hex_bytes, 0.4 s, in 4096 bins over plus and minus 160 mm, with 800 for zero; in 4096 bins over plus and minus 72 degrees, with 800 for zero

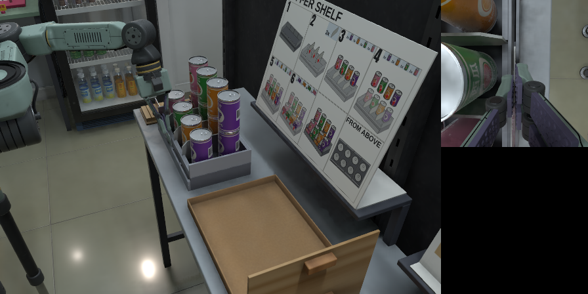R -160 581 898, 20 95 -25, -92 10 -37, 1. Base. Camera 655, -1 59 81, 100 1 0

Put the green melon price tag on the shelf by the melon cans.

800800800800800800E0E800800800
